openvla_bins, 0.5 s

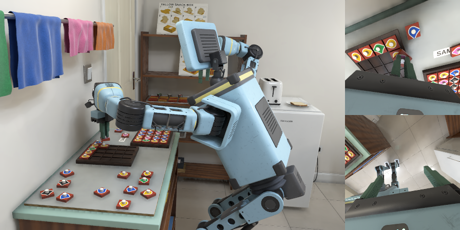R 186 -208 1738, -3 96 27, 43 -23 87, 110. L -309 92 1341, -3 96 27, 60 -20 78, 11. Base. Camera 1392, 3 -96 -27

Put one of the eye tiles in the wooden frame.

128 128 128 128 128 128 255 125 147 88 126 214 152 0 128 128 128
